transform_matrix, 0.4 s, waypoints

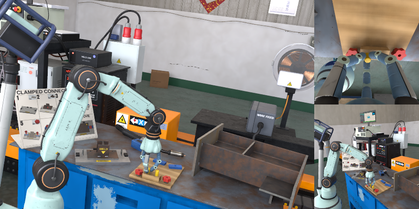R 301 -266 955, 0 0 -100, -43 -90 0, 11, tips 0 -11 146, 13 7 146, -13 8 147. Base. Camera -982 -718 1624, 91 32 -26, 36 -92 13
matrix: 0.902 -0.432 -0.003 0.301 -0.432 -0.902 0.004 -0.266 -0.005 -0.002 -1.000 0.955; gripper: 0.011; thumb: 0.000 -0.011 0.146; index: 0.013 0.007 0.146; middle: -0.013 0.008 0.147
base: 0.000 0.000 0.000

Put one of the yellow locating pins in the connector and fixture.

matrix: 0.902 -0.432 -0.003 0.301 -0.432 -0.902 0.003 -0.268 -0.005 -0.002 -1.000 0.966; gripper: 0.000; thumb: 0.000 -0.004 0.143; index: 0.006 0.003 0.143; middle: -0.006 0.004 0.142
